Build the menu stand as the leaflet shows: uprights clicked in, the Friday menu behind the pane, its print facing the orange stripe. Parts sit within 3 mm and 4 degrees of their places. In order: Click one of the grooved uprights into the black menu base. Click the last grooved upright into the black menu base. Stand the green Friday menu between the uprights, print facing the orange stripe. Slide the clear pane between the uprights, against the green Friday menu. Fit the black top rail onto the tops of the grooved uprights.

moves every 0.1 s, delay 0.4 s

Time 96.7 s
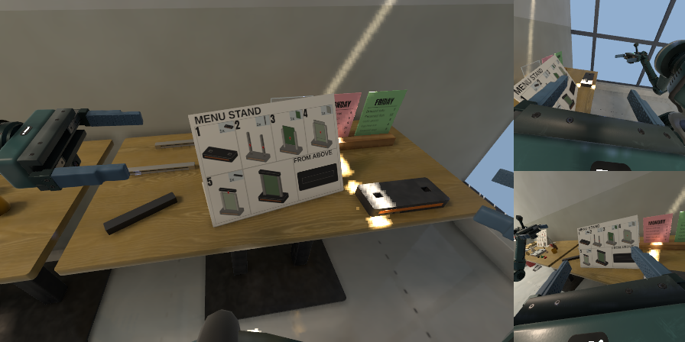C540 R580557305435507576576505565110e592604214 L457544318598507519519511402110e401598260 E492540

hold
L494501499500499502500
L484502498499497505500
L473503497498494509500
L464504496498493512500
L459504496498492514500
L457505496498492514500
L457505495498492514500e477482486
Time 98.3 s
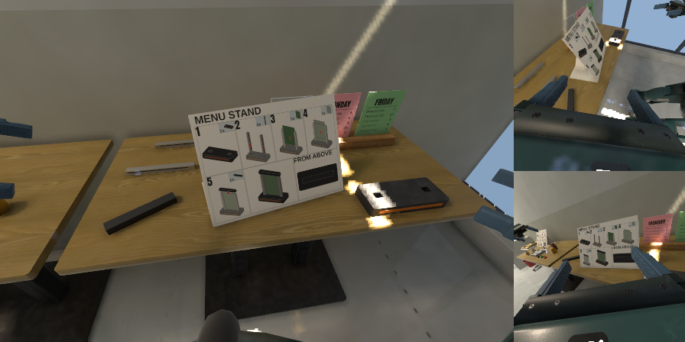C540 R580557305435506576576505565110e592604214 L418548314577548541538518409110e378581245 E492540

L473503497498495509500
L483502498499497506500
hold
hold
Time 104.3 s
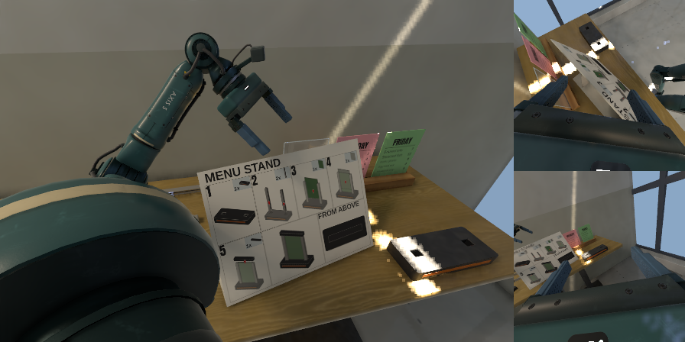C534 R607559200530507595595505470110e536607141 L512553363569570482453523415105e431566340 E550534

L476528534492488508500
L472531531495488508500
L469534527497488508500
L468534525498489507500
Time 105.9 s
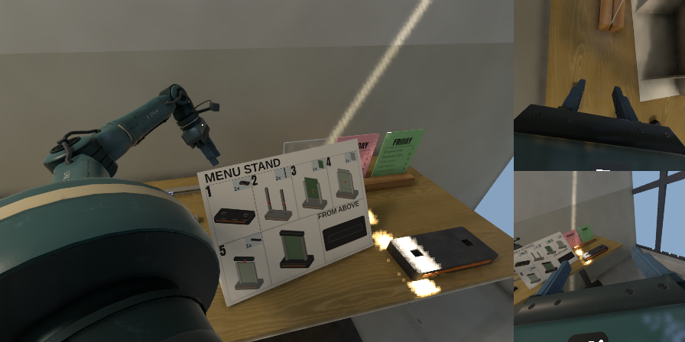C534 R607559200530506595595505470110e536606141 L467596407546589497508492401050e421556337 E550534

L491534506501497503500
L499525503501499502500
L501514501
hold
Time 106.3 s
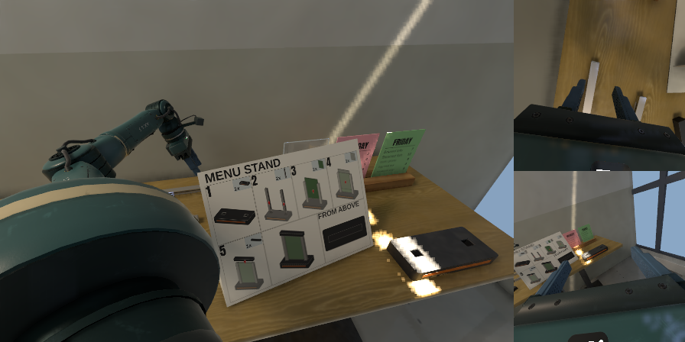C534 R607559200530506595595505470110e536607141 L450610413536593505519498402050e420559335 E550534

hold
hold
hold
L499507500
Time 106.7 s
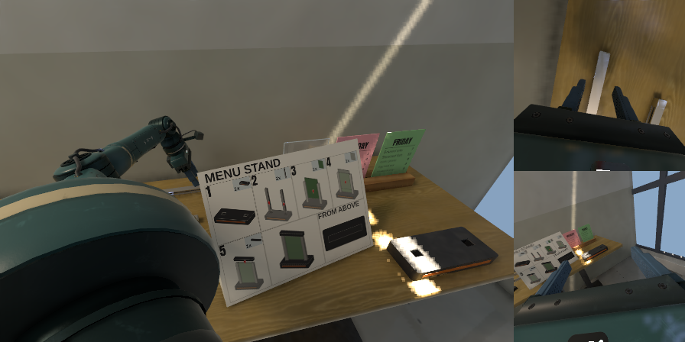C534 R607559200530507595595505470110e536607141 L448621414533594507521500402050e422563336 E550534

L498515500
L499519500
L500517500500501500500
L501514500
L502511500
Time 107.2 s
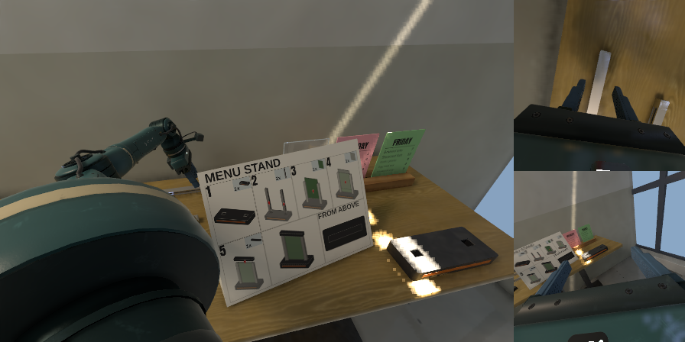C534 R607559200530507595595505470110e536607141 L448622414533594507521500402050e423563336 E550534

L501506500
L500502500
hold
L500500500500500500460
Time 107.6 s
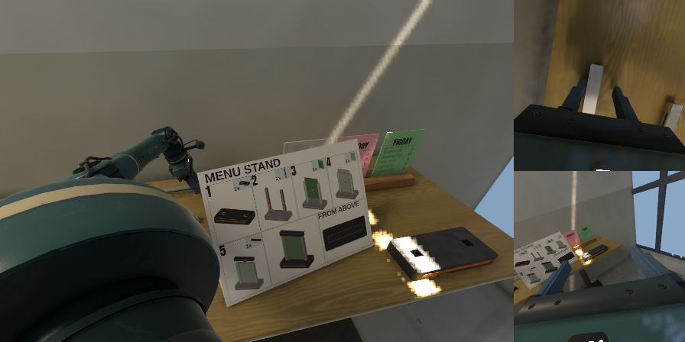C534 R607559200530507595595505470110e536607141 L448629414533594507521500402050e425567336 E550534

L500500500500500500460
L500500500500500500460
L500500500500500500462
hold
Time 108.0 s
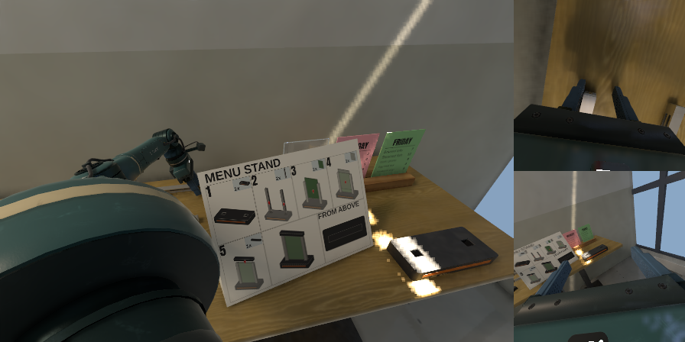C534 R607559200530507595595505470110e536607141 L448631414533594507521500402050e426568336 E550534

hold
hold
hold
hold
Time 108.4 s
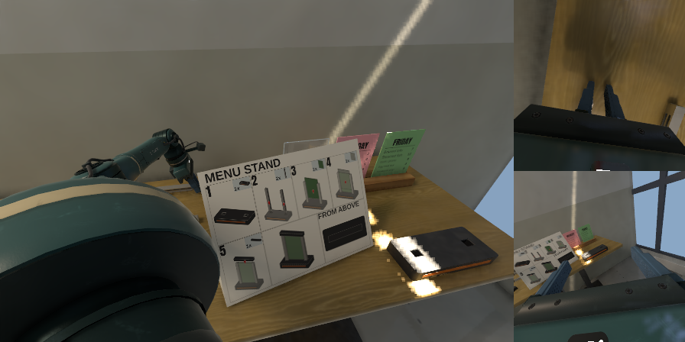C534 R607559200530507595595505470110e536607141 L448631414533594507521500402015e426568336 E550534

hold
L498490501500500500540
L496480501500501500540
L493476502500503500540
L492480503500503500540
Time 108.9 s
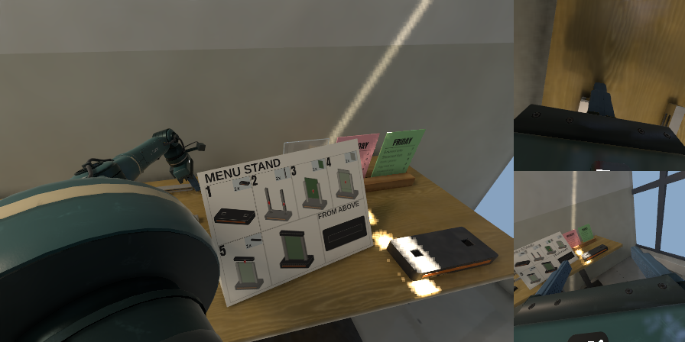C534 R607559200530507595595505470110e536607141 L448631414533594507521500402000e426568336 E550534

L494488503500502500532
hold
hold
hold
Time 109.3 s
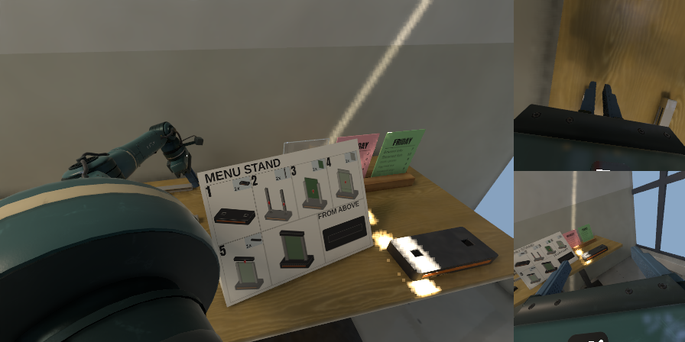C534 R607559200530506595595505470110e536607142 L446624415533594506519500402018e424564337 E550534

B499500500
B493505500
B482513500
B471521500
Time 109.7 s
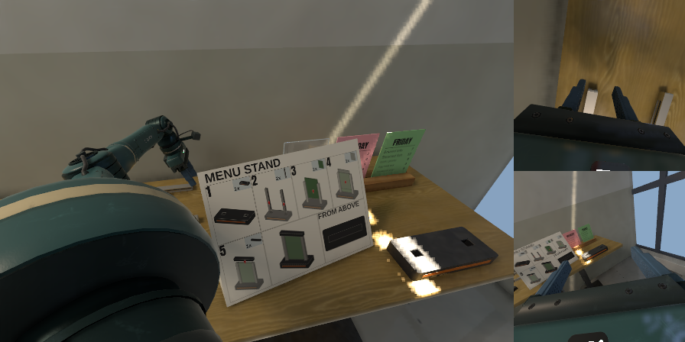C534 R607559200530507595595505470110e536607141 L445621416533594506517500401050e425563338 E550534

B466525500
B469523500
B478517500
B490507500
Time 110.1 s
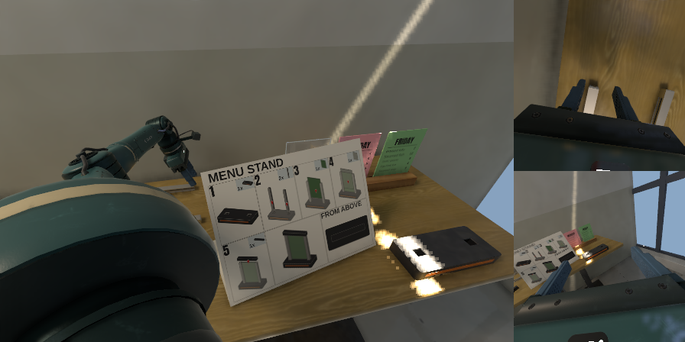C534 R607559200530507595595506470110e536606141 L444621416533594506517500401050e424563337 E550534

hold
hold
hold
hold
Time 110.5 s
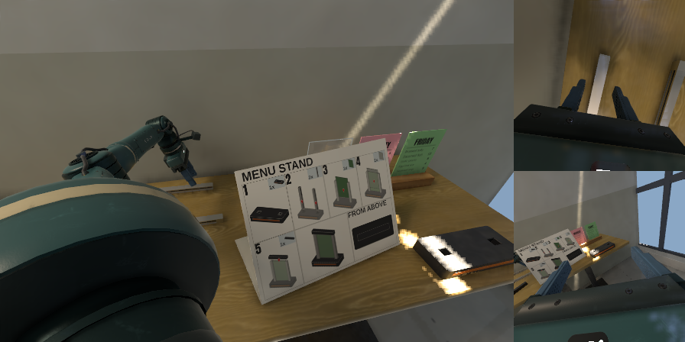C534 R607559200530506595595505470110e536607141 L445621416534594506517500401050e424563338 E550534

hold
hold
L498508500
L496515499
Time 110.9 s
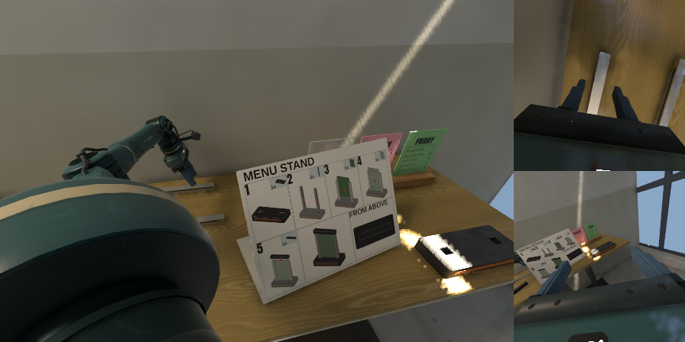C534 R607559200530507595595505470110e536607141 L445621416534594506517500401050e425563338 E550534

L498518499
L500516499
L501513500
L501511501
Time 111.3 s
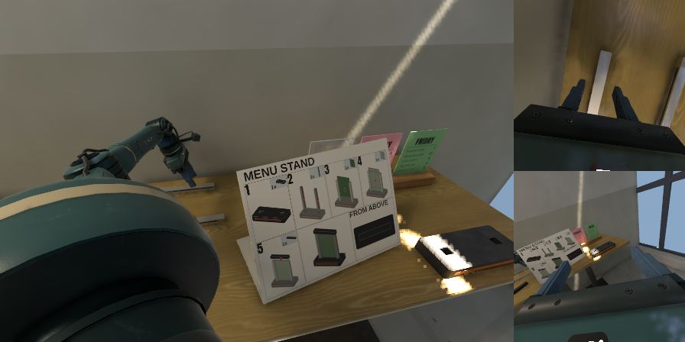C534 R607559200530507595595505470110e536607141 L444623416533594506517500401050e425563338 E550534

L501507500
hold
hold
L500499500500500500460
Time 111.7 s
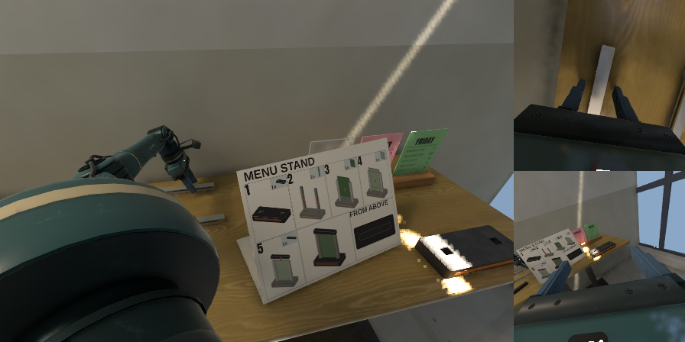C534 R607559200530507595595505470110e536607141 L444629415534594506517500401050e427566338 E550534

L500500500500500500460
L500500500500500500460
L500500500500500500465
hold
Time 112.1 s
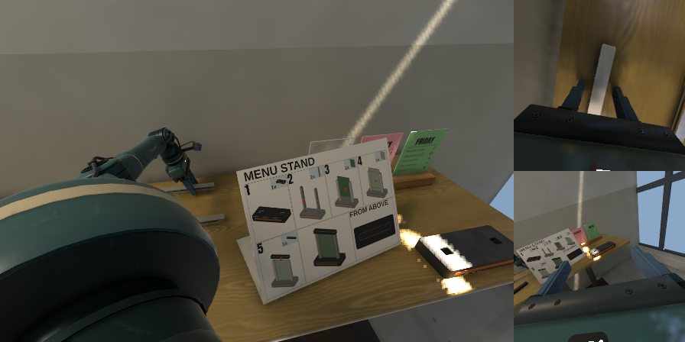C534 R607559200530507595595505470110e536607141 L444631415533594506517500401049e428567338 E550534

hold
hold
hold
L500490500
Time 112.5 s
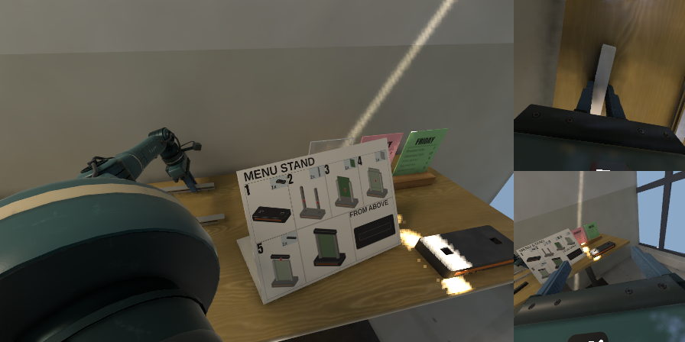C534 R607559200530507595595505470110e536607141 L444630415533594506517500401022e428567338 E550534

L500480500
L499471497
L500470492e480483491
L500476487e479489488
L501485484
L500489483
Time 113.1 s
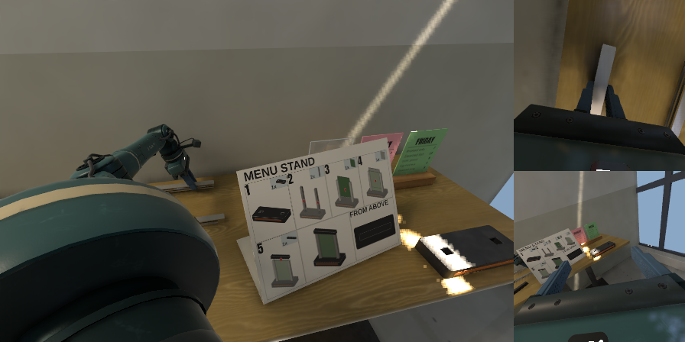C534 R607559200530507595595505470110e536607141 L444628415534594506517500401022e426565337 E550534

L500490483
L499492482
L499494485
L499497492
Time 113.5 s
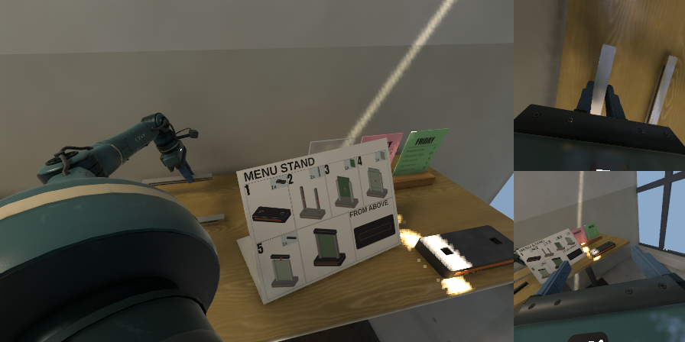C534 R607559200530507595595505470110e536607141 L444617411533594506517500401022e418561333 E550534

hold
hold
hold
hold
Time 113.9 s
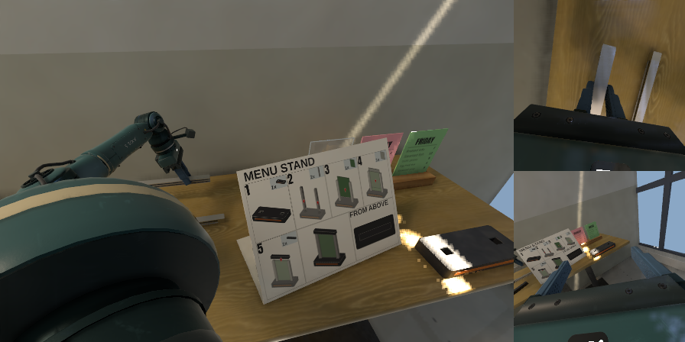C534 R607559200530507595595505470110e536607141 L444613403533594506517501401022e412566326 E550534

hold
B501499501
B501497503
B502494506
B503491510
B505489513
B505487515
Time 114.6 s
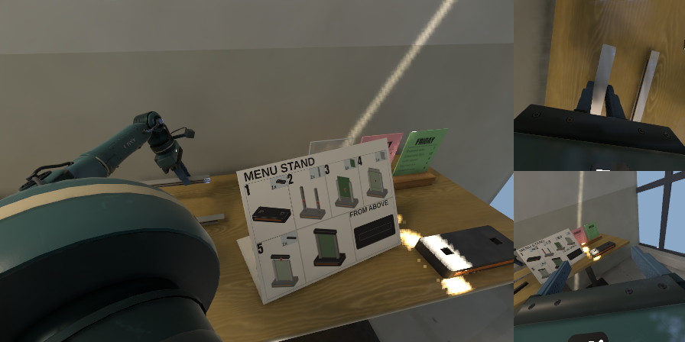C534 R607559200530507595595505470110e536607141 L444613403534594506517500401022e412566326 E550534

B506484517
B507482520
B508480523
B509478526
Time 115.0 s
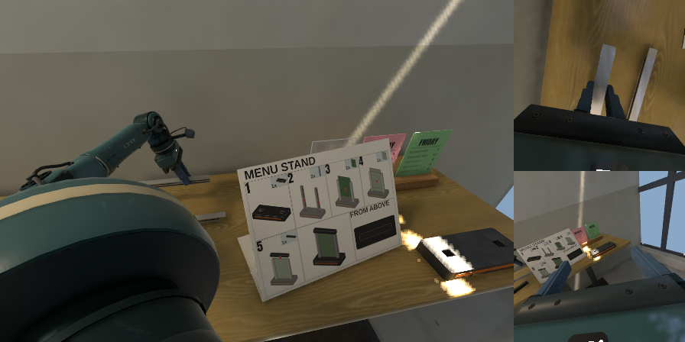C534 R607559200530507595595505470110e537607141 L444613403534594506517500401022e412566325 E550534

B510475528
B511473530
B512471532
B512470534
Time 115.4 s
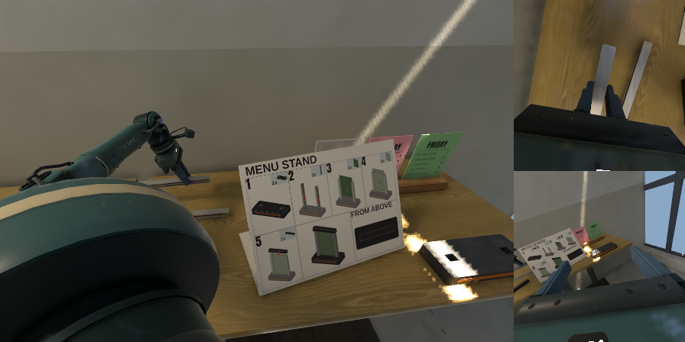C534 R607559200530507595595505470110e536607141 L444613403534594506517500401022e412566326 E550534

B513469537
B514467538
B514465539
B515464541
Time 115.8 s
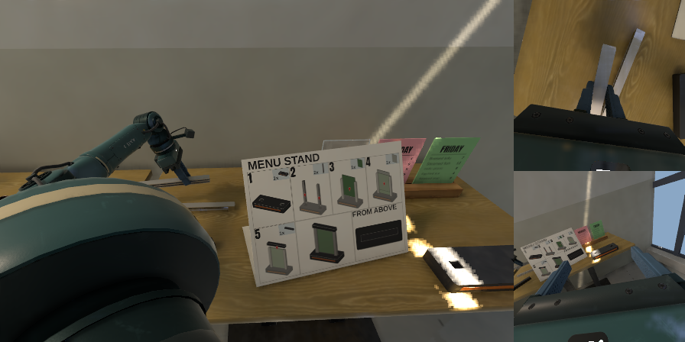C534 R607559200530507595595505470110e536607141 L444613403534594506517500401022e412566326 E550534

B515463543
B516463543
B516462544
B517461545
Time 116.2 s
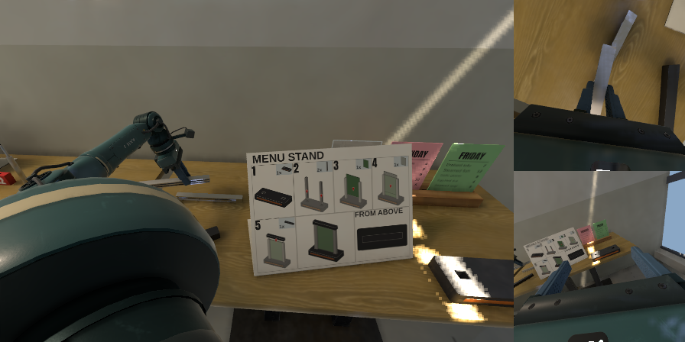C534 R607559200530507595595505470110e539607141 L444613403534594506517500401022e413566323 E550534

B517460545
B517460545
B517460546
B517460546
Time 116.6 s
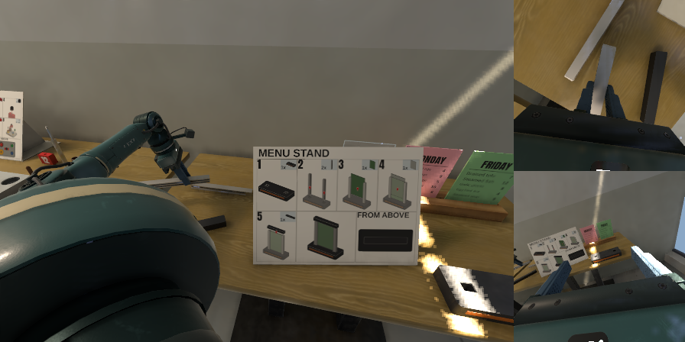C534 R607559200530507595595505470110e536607141 L444613403534594506517500401022e412566326 E550534

B516460546
B516461545
B516461544
B516462543
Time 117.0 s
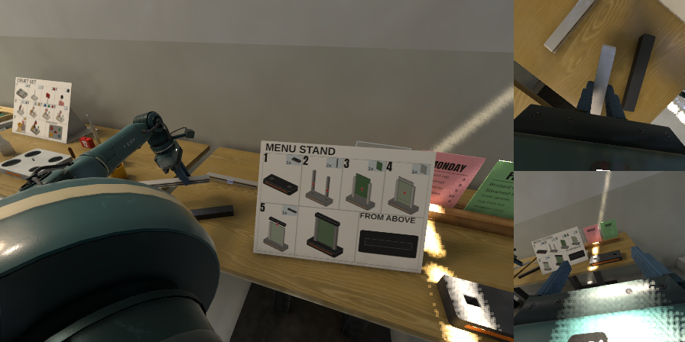C534 R607559200530507595595505470110e536607141 L444613403534594506517500401022e412566326 E550534

B516463543
B515464542
L500500500 B515465540
B514466539
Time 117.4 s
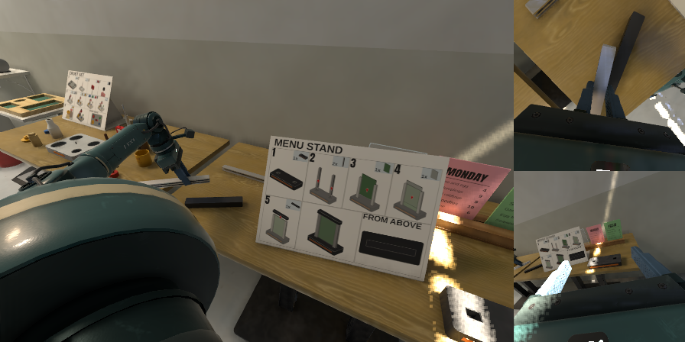C534 R607559200530507595595505470110e536607141 L444613403534594506517500401022e412566326 E550534

B513467537
B512469535
B512471533
B512473531
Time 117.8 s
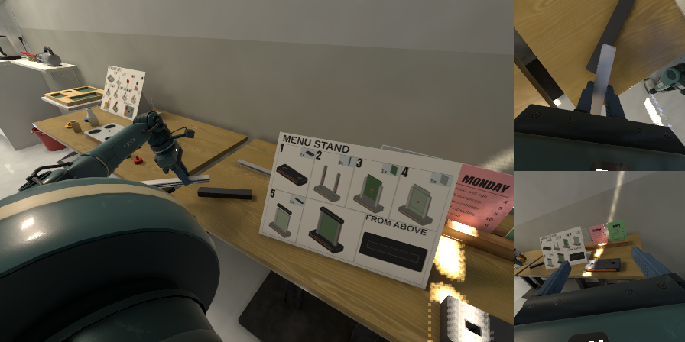C534 R607559200530507595595505470110e536607141 L444613403534594506517500401022e412566326 E550534

B510475529
B509477527
B508478524
B508481521
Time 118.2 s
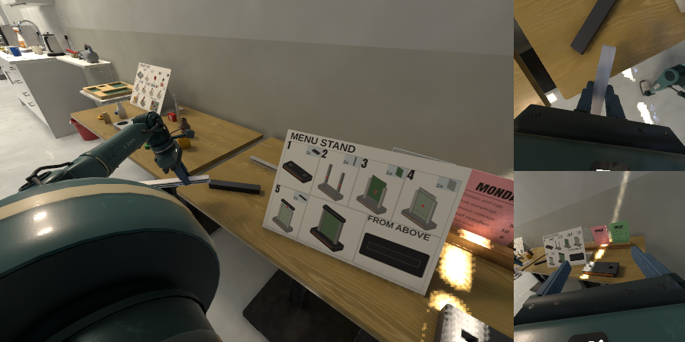C534 R607559200530507595595505470110e536607141 L444613403534594506517500401022e412566326 E550534

B507483519
B506486517
B504488514
B503491510
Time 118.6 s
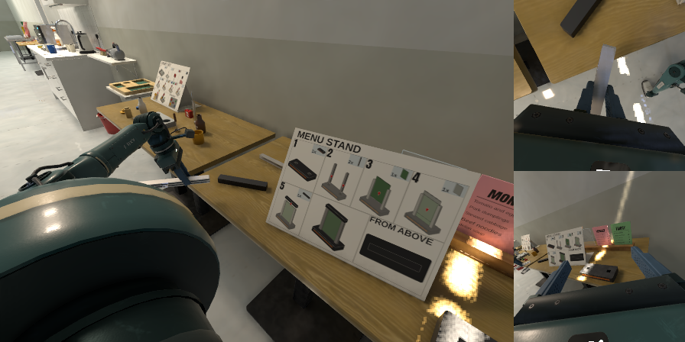C534 R607559200530507595595505470110e538607141 L444613403534594506517500401022e413566324 E550534

B502493507
B502496505
hold
hold
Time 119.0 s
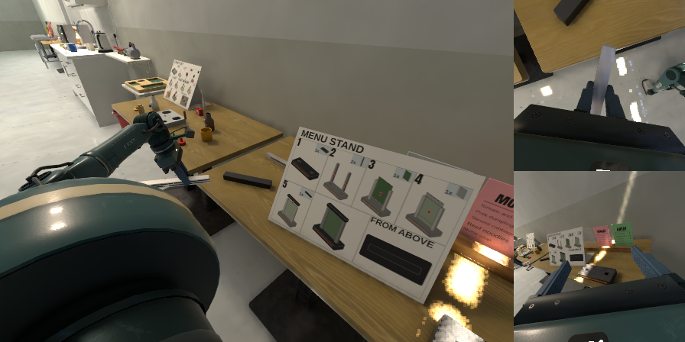C534 R607559200530507595595505470110e536607141 L444613403533594506517500401022e412566326 E550534

hold
hold
hold
E492501
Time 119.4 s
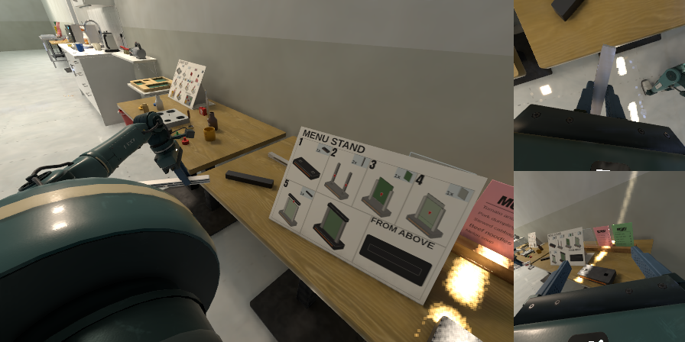C534 R607559200530507595595505470110e536607141 L444613403533594506517500401022e412566326 E550534

E472504
E441508
E408512
E380515
E361517
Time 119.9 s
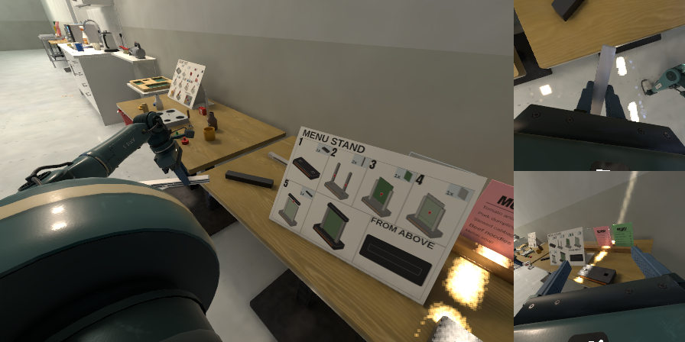C534 R607559201529507595595505470110e537607142 L443613402533594506517500402022e412566325 E550534

E353518
E358517
E376515
E404512
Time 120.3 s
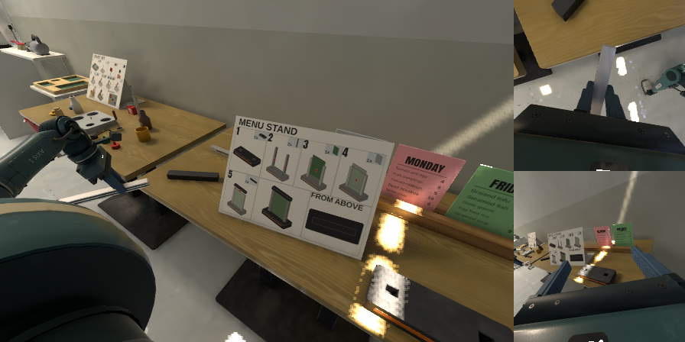C536 R611558230504507600600505496110e557606154 L400612383531594514542500409022e390565300 E535536

E440507
hold
hold
hold
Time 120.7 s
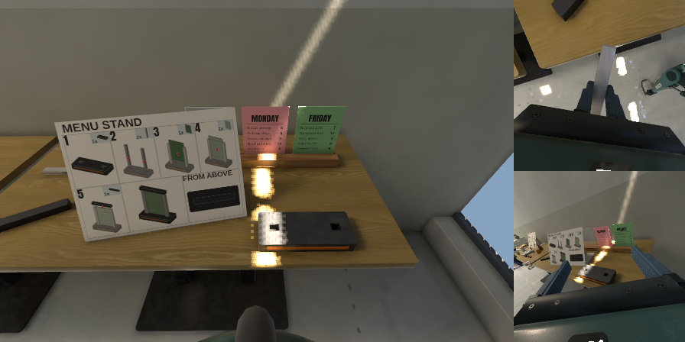C540 R585557300440507580580505559110e591604208 L325610287515594531590500456022e369563216 E496541

hold
hold
hold
L508490505501500498500
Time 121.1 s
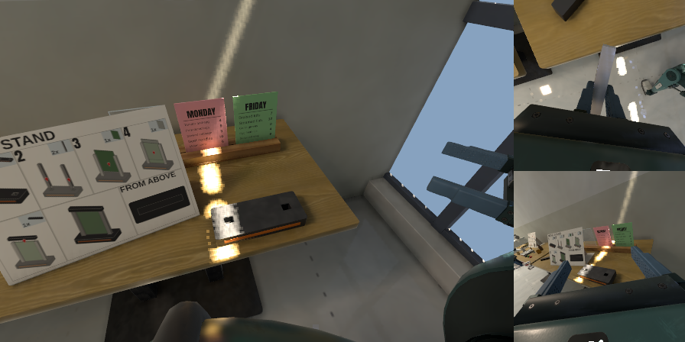C542 R568556316425507566566505575110e593603227 L317610250508594533597500475022e374563190 E484542

L517480510503499495500
L526472515504499493500
L532467520505499491500
L534464524506500491500
L535463525508500491500
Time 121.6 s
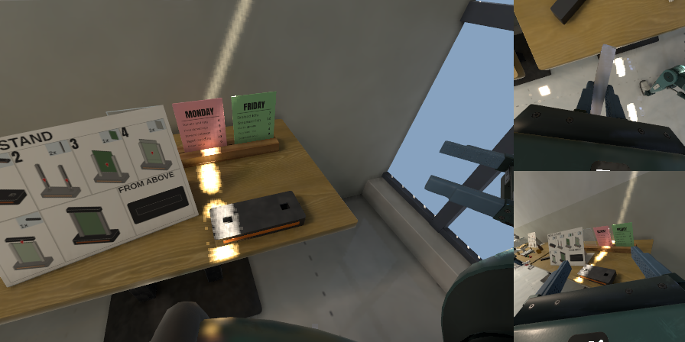C542 R568556316425507566566505575110e593603228 L319607251510593534597499476022e374563189 E484542

L535464527508500492500
L534466528509501492500
L534467530509501492500
L535468531510501492500
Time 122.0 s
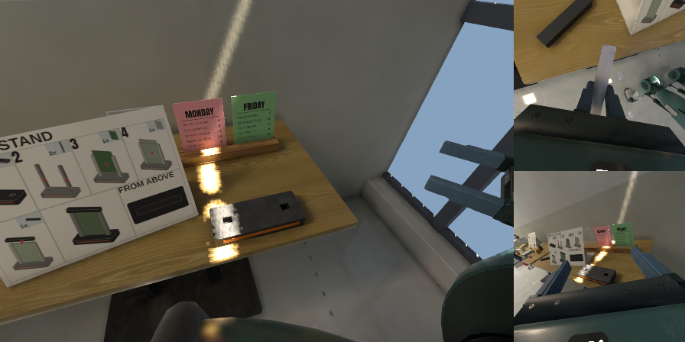C542 R568556316425507566566505575110e593603228 L330595258519589540597490476022e375564188 E484542

L535468532511501492500
L534469533511501492500
L534470534512501493500
L535471535512501493500
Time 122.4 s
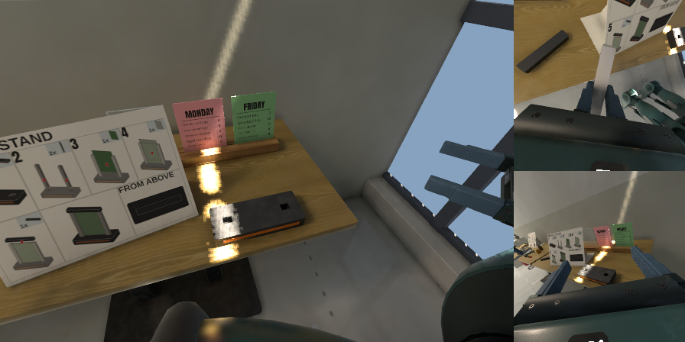C542 R568556316425507566566505575110e593603228 L347579271531580552595481474022e375565190 E484542

L536473536513501492500e497496505
L536475537514501491500e497496504
L536477537515501491500
L536478538515501491500
